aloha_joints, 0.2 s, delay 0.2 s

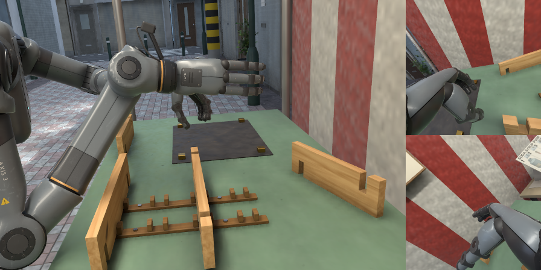R joints -5 13 -10 143 -22 -61 114, 533 -257 1091, 89 43 -15, 43 -90 -5, 96, tips 17 -13 122, 29 106 124, 6 107 125, -18 107 121. L joints 55 37 -68 123 17 -89 104, 521 -59 945, 19 -29 -94, -98 -16 -15, 46, tips 17 -15 124, 26 -78 124, 6 -78 124, -15 -79 121. Torso joints 605. Base. Camera 161 -919 1196, 38 87 -30, 90 -42 -7
[0.966, 0.638, -1.184, 2.154, 0.299, -1.550, 1.815, 0.48, 0.017, -0.015, 0.124, 0.026, -0.078, 0.124, 0.006, -0.078, 0.124, -0.015, -0.079, 0.121, -0.083, 0.226, -0.179, 2.493, -0.378, -1.070, 1.985, 1.00, 0.017, -0.013, 0.122, 0.029, 0.106, 0.124, 0.006, 0.107, 0.125, -0.018, 0.107, 0.121, 0.605, 0.000, 0.000, 0.000]

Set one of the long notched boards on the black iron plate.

[0.969, 0.633, -1.185, 2.152, 0.300, -1.552, 1.815, 0.48, 0.017, -0.015, 0.124, 0.026, -0.078, 0.124, 0.006, -0.078, 0.125, -0.016, -0.078, 0.121, -0.088, 0.228, -0.172, 2.496, -0.370, -1.066, 1.983, 1.00, 0.017, -0.013, 0.122, 0.029, 0.106, 0.124, 0.006, 0.107, 0.125, -0.018, 0.107, 0.121, 0.605, -0.004, 0.000, -0.069]
